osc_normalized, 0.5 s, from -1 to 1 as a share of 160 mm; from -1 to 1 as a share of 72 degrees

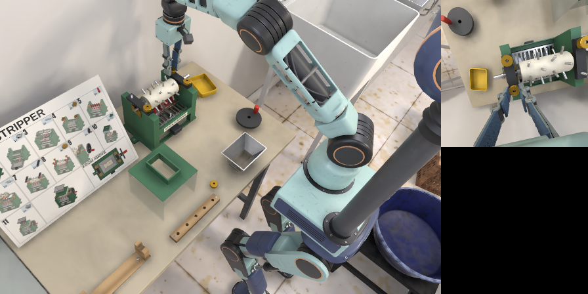R 635 23 944, 1 1 -100, -4 100 1, 23. Base. Camera -7 683 1749, 31 -52 -80, -75 -64 13

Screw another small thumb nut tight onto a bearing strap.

[0.001, -0.003, 0.004, -0.002, -0.006, 0.820, 0.51, 0.000, 0.000, 0.000]
